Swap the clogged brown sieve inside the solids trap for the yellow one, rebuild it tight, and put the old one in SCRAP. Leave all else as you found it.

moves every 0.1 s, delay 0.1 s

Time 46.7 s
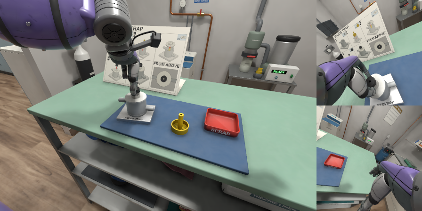C535 R562528278500600500573500568096t515488623i521606624m504606625r487607622e608499227 L480553355500600499486499401021t514479624i516430626m507456564r490458556e407503297 E522534

L500500501500550499500m500500506r500501505e480525496
L500499501500549499500t501500500r500501505
L500500501500547499500m499500506r500501506
L500500501500549499500m499500505r500501505e507515512
L499500500500550500500t500497500i499504500m500500504r500501504
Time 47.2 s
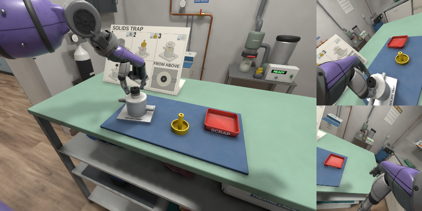C535 R562528278500600500573500568096t515488623i521606624m504606625r487607622e608499227 L480553356500600499414500450023t515479624i515427626m506456571r490459563e403513299 E522534

L500501500501554500500t500496500i499505500r500500502
L501500500501550500500t500496500i500506500m500500501
L501500500500532500500t500496500i500507499
Lt500497500i501507499
L499500500500500500500t501500500i500502499
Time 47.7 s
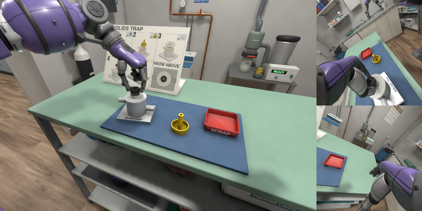C535 R562528278500600500573500568096t515488623i521606624m504606625r487607622e608499227 L480553356500600500403500523015t515475624i515433626m506457574r490460566e414515307 E522534

L499500500500491500500t500496499i501506499m500500499r500500499
L499500500500472500500t500491498i501511497m500500497r500500497
L499500500500455501500t501490498i502513497e469499478
L499500500501448500500m500500497r500500497
L500500500501449499500t502490498m500500497r500500497
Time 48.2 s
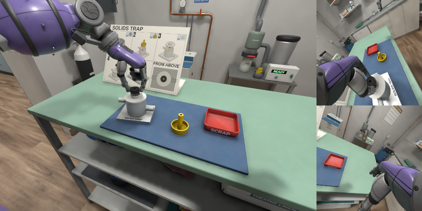C535 R562528278500600500573500568096t515488623i521606624m504606625r487607622e608499227 L480553356499600500403499477014t514474624i515434625m506456571r490460563e404513300 E522534

L500500499500451499500m500500497r500500497
L500500499500451500500m500500497r500500497
L500500499500450500500m500500497r500499497
L500500499500447500500
L501500500500446500500m500500497r500499498
